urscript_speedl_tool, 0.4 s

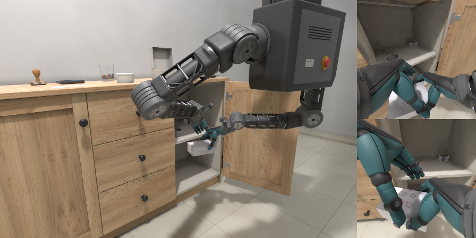R 148 426 1099, -53 83 -18, -34 -1 94, 78, tips 15 1 125, 21 95 126, 4 95 125, -13 95 121. L 146 354 1092, 50 85 17, 33 0 -94, 96, tips 15 12 123, 21 -106 124, 4 -106 125, -13 -107 122. Base. Camera 875, 0 24 97, 100 1 0

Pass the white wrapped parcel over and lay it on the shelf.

speedl(in_tool([0.000, 0.000, 0.000, 0.00, 0.00, 0.00]), a=5) # right
rq_move(85) # right
set_thumb([0.003, 0.000, 0.000]) # right
set_index([0.000, 0.000, 0.000]) # right
set_middle([0.000, 0.000, 0.000]) # right
set_ring([0.000, 0.000, 0.000]) # right
speedl(in_tool([0.000, 0.000, 0.000, 0.00, 0.00, 0.00]), a=5) # left
rq_move(0) # left
set_thumb([0.000, 0.000, 0.000]) # left
set_index([0.000, 0.000, 0.000]) # left
set_middle([0.000, 0.000, 0.000]) # left
set_ring([0.000, 0.000, 0.000]) # left
set_base([0.022, 0.006, -0.373])
